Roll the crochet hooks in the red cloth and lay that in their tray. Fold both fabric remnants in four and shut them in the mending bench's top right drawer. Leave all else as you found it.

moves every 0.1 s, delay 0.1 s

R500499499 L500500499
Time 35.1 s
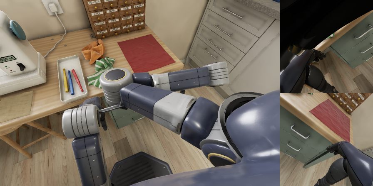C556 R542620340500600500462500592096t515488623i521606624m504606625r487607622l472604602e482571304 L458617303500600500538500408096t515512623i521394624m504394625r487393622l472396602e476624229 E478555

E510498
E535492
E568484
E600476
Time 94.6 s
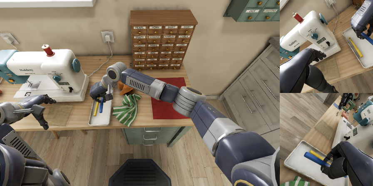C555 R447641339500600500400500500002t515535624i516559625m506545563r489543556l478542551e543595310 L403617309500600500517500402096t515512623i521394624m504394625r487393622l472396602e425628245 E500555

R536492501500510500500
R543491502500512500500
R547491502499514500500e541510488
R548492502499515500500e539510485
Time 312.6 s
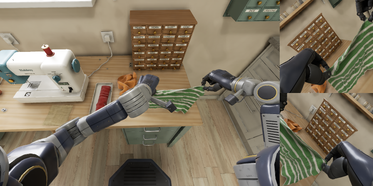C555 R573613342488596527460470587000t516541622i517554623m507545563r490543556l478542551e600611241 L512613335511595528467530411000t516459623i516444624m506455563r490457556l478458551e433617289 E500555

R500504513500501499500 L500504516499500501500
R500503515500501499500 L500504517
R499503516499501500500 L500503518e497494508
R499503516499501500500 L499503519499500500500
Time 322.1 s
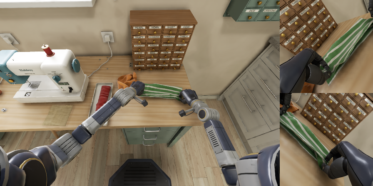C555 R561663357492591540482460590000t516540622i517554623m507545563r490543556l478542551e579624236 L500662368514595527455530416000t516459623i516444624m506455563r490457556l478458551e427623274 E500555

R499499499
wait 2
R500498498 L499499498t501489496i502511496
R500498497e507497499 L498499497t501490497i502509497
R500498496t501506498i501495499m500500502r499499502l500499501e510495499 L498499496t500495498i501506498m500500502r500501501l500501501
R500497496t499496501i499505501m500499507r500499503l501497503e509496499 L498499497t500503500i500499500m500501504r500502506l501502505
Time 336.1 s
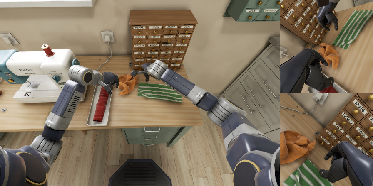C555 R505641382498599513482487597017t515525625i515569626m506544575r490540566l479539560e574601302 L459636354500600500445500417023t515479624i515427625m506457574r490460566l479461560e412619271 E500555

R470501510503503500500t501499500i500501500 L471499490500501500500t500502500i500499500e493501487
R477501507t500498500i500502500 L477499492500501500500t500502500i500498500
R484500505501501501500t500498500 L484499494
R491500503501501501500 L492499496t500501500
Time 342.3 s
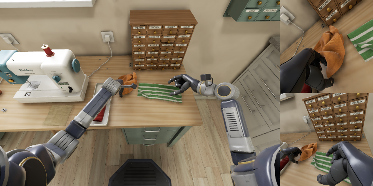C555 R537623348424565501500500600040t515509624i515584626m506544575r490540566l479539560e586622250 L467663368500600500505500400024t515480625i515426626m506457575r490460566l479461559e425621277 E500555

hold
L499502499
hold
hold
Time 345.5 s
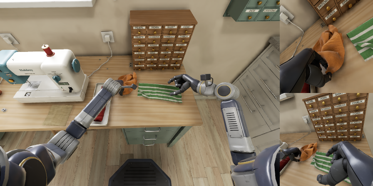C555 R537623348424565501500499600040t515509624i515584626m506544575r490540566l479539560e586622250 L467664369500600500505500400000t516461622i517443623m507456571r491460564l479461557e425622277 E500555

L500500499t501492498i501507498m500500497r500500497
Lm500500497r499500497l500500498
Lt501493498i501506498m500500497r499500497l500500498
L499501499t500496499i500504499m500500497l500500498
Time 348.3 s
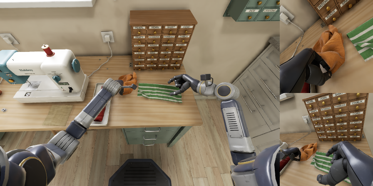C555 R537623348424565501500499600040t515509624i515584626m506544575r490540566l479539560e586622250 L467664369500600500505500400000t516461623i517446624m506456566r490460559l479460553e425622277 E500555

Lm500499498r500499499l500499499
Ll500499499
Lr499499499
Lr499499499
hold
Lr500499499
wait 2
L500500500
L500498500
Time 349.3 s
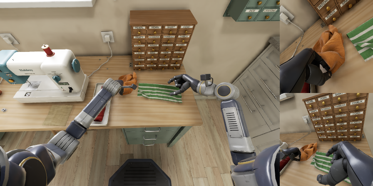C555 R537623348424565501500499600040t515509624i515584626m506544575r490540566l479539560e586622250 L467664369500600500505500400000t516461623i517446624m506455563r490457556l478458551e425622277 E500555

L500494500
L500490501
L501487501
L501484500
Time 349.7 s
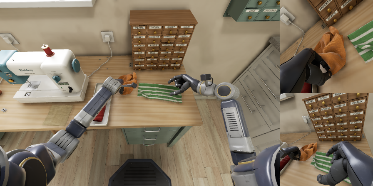C555 R537623348424565501500500600040t515509624i515584626m506544575r490540566l479539560e586621250 L468661369500600500505500400000t516461623i517446624m506455563r490457556l478458551e425621277 E500555

L501481500501500500500
L501479500502500500500
L502476498504501501500
L503472497507501501500
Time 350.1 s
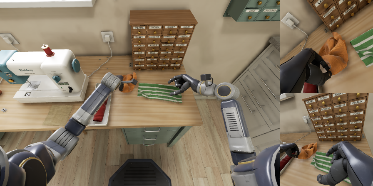C555 R537623348424565501500500600040t515509624i515584626m506544575r490540566l479539560e586622250 L468653369500600502505502400000t516461623i517446624m506455563r490457556l478458551e424620279 E500555

L503468497508501500500
L503465497508502500500e495498502
L503463497508502500500e494496504
L503461497508501500500
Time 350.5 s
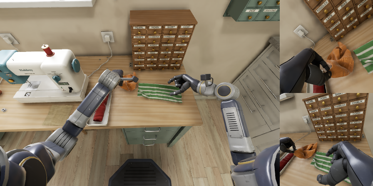C555 R537623348424565501500499600040t515509624i515584626m506544575r490540566l479539560e586621250 L470639369499599514503514401000t516461623i516446624m506455563r490457556l478458551e423620279 E500555

L503460497508501500500
L503460496508501500500
L502461496508501500500
L501463496508501500500e495493509
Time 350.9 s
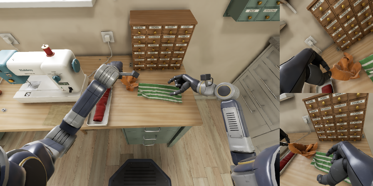C555 R537623348424565501500500600040t515509624i515584626m506544575r490540566l479539560e586622250 L471621368500597526501526403000t516461623i516446624m506455563r490457556l478458551e422618281 E500555

L500465495508501500500
L499466493508501500500
L500466491508500500500
L499466490508500500500
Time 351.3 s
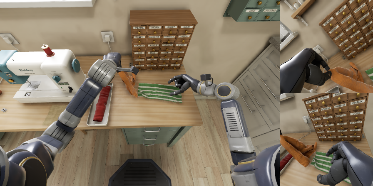C555 R537623348424565501500500600040t515509624i515584626m506544575r490540566l479539560e586622250 L471606366500593538500538407000t516461623i516446624m506455563r490457556l478458551e421616284 E500555

L499466488508500500500
L499467486508500500500e496493508
L499467484509500500500
L499467483508500500500
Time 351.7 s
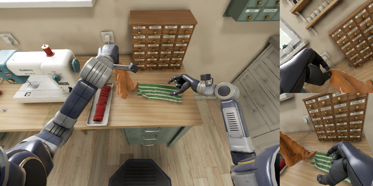C555 R537623348424565501500500600040t515509624i515584626m506544575r490540566l479539560e586622250 L471591362500587549500549413000t516461623i516446624m506455563r490457556l478458551e420614287 E500555

L499468482508500500500
L498468481508500500500
L498471482507500500500
L498476484506500500500e498490510
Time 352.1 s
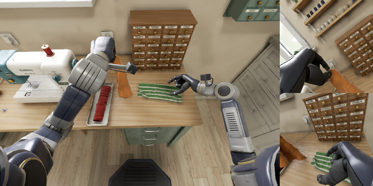C555 R537623348424565501500499600040t515509624i515584626m506544575r490540566l479539560e586622250 L471577355500581559500559419000t516461623i516446624m506455563r490457556l478458551e420611291 E500555

L498482487505500500500e497492508
L498487491504500500500
L499493495
hold
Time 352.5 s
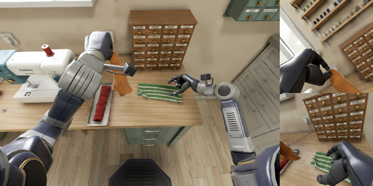C555 R537623348424565501500500600040t515509624i515584626m506544575r490540566l479539560e586621250 L470570350500576565500565424000t516461623i516446624m506455563r490457556l478458551e419608294 E500555

hold
hold
hold
hold
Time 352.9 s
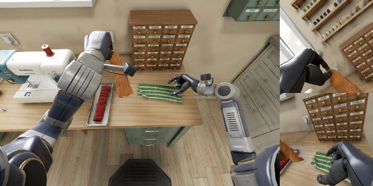C555 R537623348424565501500499600040t515509624i515584626m506544575r490540566l479539560e586621250 L470570350500576565500565424000t516461623i516446624m506455563r490457556l478458551e419607295 E500555

hold
hold
hold
hold
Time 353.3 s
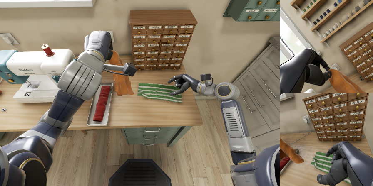C555 R537623348424565501500499600040t515509624i515584626m506544575r490540566l479539560e586621250 L470570350500576565500565424000t516461623i516446624m506455563r490457556l478458551e419607295 E500555

hold
hold
hold
hold
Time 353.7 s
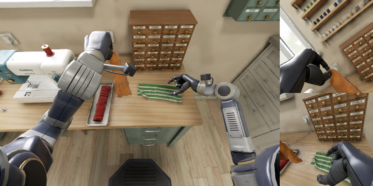C555 R537623348424565501500499600040t515509624i515584626m506544575r490540566l479539560e586621250 L470570350500576565500565424000t516461623i516446624m506455563r490457556l478458551e419607295 E500555

hold
hold
hold
hold
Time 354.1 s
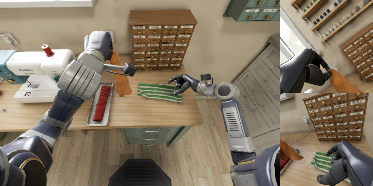C555 R537623348424565501500500600040t515509624i515584626m506544575r490540566l479539560e586621250 L470570350500576565500565424000t516461623i516446624m506455563r490457556l478458551e419607295 E500555

R497500501500500502500
R494502503499499505500
R491503507499499507500
R488504510500499509500
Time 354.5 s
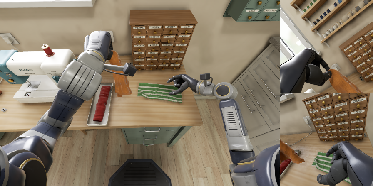C555 R535624349421561499499501600040t515509624i515584626m506544575r490540566l479539560e586622251 L470570350500576565500565424000t516461623i516446624m506455563r490457556l478458551e419607295 E500555

R486505512500498511500
R484506513500498512500
R483507514500499513500
R483507513499499513500
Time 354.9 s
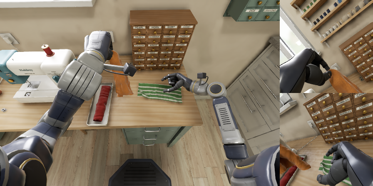C555 R529626355412547497497501600040t515509624i515584626m506544575r490540566l479539560e584622255 L470570350500576565500565424000t516461623i516446624m506455563r490457556l478458551e419607295 E500555

R483507513499499513500
R483506514500499513500
R483507514500498513500
R483507514500498513500
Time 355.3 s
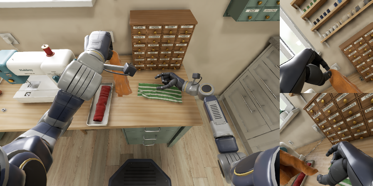C555 R521628361404528494494501600040t515509624i515584626m506544575r490540566l479539560e580623260 L470570350500576565500565424000t516461623i516446624m506455563r490457556l478458551e420607295 E500555

R484506512500499512500 L500499499
R487505510499499510500
R490503507499499507500
R493502505500500505500
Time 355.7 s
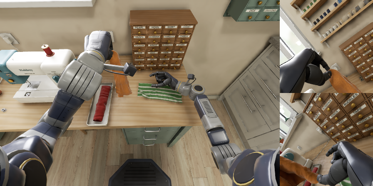C555 R515630367401512491491501600040t515509624i515584626m506544575r490540566l479539560e577623267 L470570350500576565500565424000t516461623i516446624m506455563r490457556l478458551e420607295 E500555

R496501502
R499500500500500501500
hold
hold
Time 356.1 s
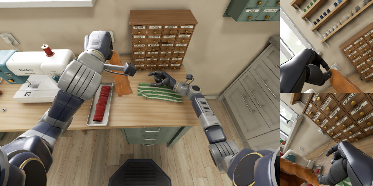C555 R513631368401508491491501600040t515509624i515584626m506544575r490540566l479539560e575623269 L470570350500576565500565424000t516461623i516446624m506455563r490457556l478458551e420607295 E500555

hold
hold
R499499498
hold
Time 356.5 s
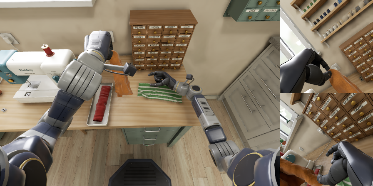C555 R513631368401508491491501600040t515509624i515584626m506544575r490540566l479539560e575623269 L470570350500576565500565424000t516461623i516446624m506455563r490457556l478458551e420607295 E500555

hold
hold
hold
hold
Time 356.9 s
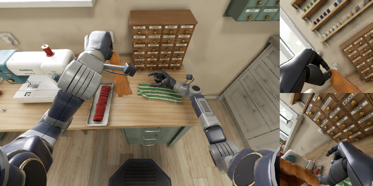C555 R513631368401508491491501600040t515509624i515584626m506544575r490540566l479539560e575623269 L470570350500576565500565424000t516461623i516446624m506455563r490457556l478458551e420607295 E500555

hold
hold
hold
hold
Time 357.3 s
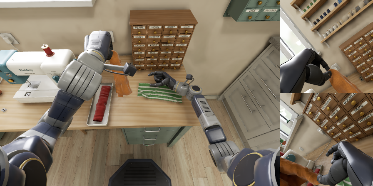C555 R513631368401509491491501600040t515509624i515584626m506544575r490540566l479539560e575623269 L470570350500576565500565424000t516461623i516446624m506455563r490457556l478458551e420607295 E500555

L500499499500502501500
L500499499501504503500
L499499498502507505500
L499499498502510506500
L499498499502512507500
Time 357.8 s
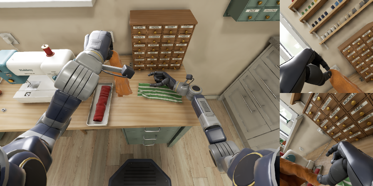C555 R513631368401508491491501600040t515509624i515584626m506544575r490540566l479539560e575623269 L470569350501576565493565425000t516461623i516446624m506455563r490457556l478458551e418608293 E500555

L499498499502513509500
L499498499502514509500
L499498499503514509500
L499499499503514509500
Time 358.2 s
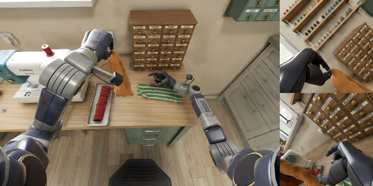C555 R513631368401509491491501600040t515509624i515584626m506544575r490540566l479539560e575623269 L470569350504574567470565430000t516460623i516446624m506455563r490457556l478458551e411608288 E500555

L499499499502514509500e481494489
L499499499502514509500
L499499499502514509500
L499499499502514509500
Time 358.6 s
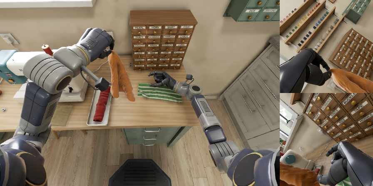C555 R513631368401509491491501600040t515509624i515584626m506544575r490540566l479539560e575623269 L470569351508573568448561441000t516460623i517446624m506455563r490457556l478458551e404606283 E500555

L499498499503514509500
L499499500504514509500
L499499500504513509500
L499499499504513509500
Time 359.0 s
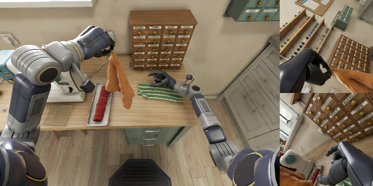C555 R513631368401509491491501600040t515509624i515584626m506544575r490540566l479539560e575623269 L469568351512571569429555457000t516460623i517446624m506455563r490457556l478458551e398603281 E500555

L499499499504514509500
L499499499504514509500
L499498499504513509500
L499498499503513509500
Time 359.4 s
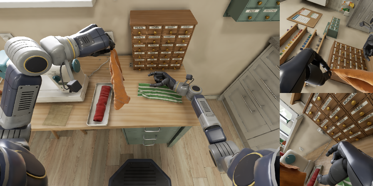C555 R513631368401509491491501600040t515509624i515584626m506544575r490540566l479539560e575623269 L469568351517569571415546476000t516460623i517446624m506455563r490457556l478458551e394599280 E500555

L499499500503514509500
L500499500504514509500
L500499499505513509500
R500499499 L499498499505513509500
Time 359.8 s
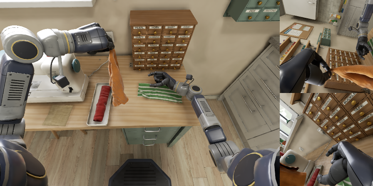C555 R513631368401509491491501600040t515509624i515584626m506544575r490540566l479539560e575623269 L469568351522568570406535496000t516460623i517446624m506455563r490457556l478458551e391595282 E500555

L499498499505513510500e496488507
L500499499506513510500
L500499499506513509500
L499499500505512509500
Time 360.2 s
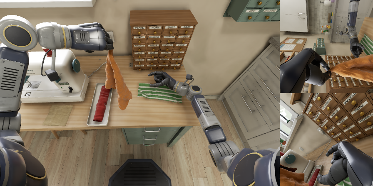C555 R513631368401509491491501600040t515509624i515584626m506544575r490540566l479539560e575623269 L469567351526565571404520517000t516460623i517446624m506455563r490457556l478458551e390590284 E500555

L499499500505512509500
L499499499505513509500
L499499499506513510500
L499499500506513510500
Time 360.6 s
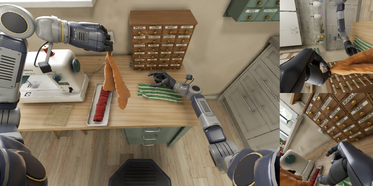C555 R513631368401509491491501600040t515509624i515584626m506544575r490540566l479539560e575623269 L468567352531564571407505537000t516460623i517446624m506455563r490457556l478458551e391586288 E500555

L500498500506512509500e500486509
L500498499506512509500
L499499499506512509500
L499499499507512509500
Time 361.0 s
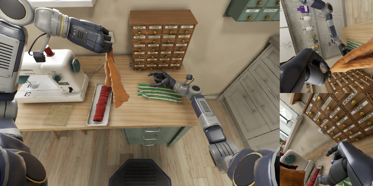C555 R513631368401509491491501600040t515509624i515584626m506544575r490540566l479539560e575623269 L468566352536562570416488553000t516460623i517446624m506455563r490457556l478458551e391580292 E500555

L499499500507512509500
L499499500507512509500
L499499499507512509500
L499498499507512509500
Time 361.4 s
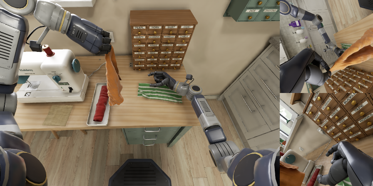C555 R513631368401509491491501600040t515509624i515584626m506544575r490540566l479539560e575623269 L468566352541560569430472565000t516460623i517446624m506455563r490457556l478458551e392576295 E500555

L500498499507512509500e501486506
L500499500507511508500
L499499500506509507500
L499499499504507505500
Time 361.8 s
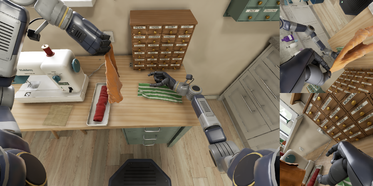C555 R513631368401509491491501600040t515509624i515584626m506544575r490540566l479539560e575623269 L468566352545558568447456573000t515460623i517446624m506455563r490457556l478458551e393571298 E500555

L500499499503505504500
hold
hold
hold
